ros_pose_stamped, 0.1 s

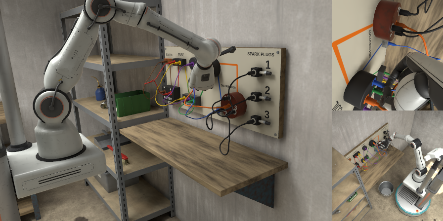R 747 65 1106, 43 90 4, 7 1 -100, 0, tips 26 59 155, 26 76 158, 10 64 89, -14 61 79, -32 60 72. Base. Camera -118 -1049 1315, 49 83 -26, 85 -52 -7
pose: {position: {x: 0.7471, y: 0.0649, z: 1.1065}, orientation: {x: -0.681, y: 0.134, z: -0.179, w: 0.697}}
gripper: {position: 0.0000}
thumb: {thumb_x: 0.0262, thumb_y: 0.0593, thumb_z: 0.1549}
index: {index_x: 0.0261, index_y: 0.0764, index_z: 0.1580}
middle: {middle_x: 0.0095, middle_y: 0.0639, middle_z: 0.0893}
ring: {ring_x: -0.0144, ring_y: 0.0608, ring_z: 0.0795}
little: {little_x: -0.0317, little_y: 0.0598, little_z: 0.0721}
base: {forward: 0.0000, left: 0.0000, turn_left: 0.000}

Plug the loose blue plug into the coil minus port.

pose: {position: {x: 0.7495, y: 0.0645, z: 1.1076}, orientation: {x: -0.681, y: 0.132, z: -0.182, w: 0.697}}
thumb: {thumb_x: 0.0272, thumb_y: 0.0718, thumb_z: 0.1454}
index: {index_x: 0.0301, index_y: 0.0599, index_z: 0.1450}
middle: {middle_x: 0.0090, middle_y: 0.0644, middle_z: 0.0923}
ring: {ring_x: -0.0144, ring_y: 0.0593, ring_z: 0.0820}
little: {little_x: -0.0302, little_y: 0.0578, little_z: 0.0746}
base: {forward: 0.0003, left: 0.0000, turn_left: 0.000}
